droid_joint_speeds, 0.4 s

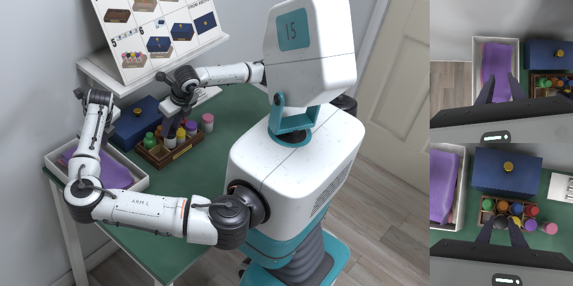R joints 76 24 -74 96 -116 96 -110, 523 -81 109, 26 -1 -97, -5 -100 0, 39. L joints 87 34 -83 85 78 -79 -122, 602 150 141, 30 -12 -95, 10 -98 15, 37. Torso joints 328. Base. Camera -263 754 1194, 41 -58 -70, -76 -64 8

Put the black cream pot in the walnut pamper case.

[-0.02, 0.00, -0.02, 0.00, -0.02, -0.03, 0.00, 0.73, 0.00, 0.00, 0.00, 0.00, 0.00, 0.00, 0.00, 0.71, 0.000, 0.000, 0.000, 0.000]
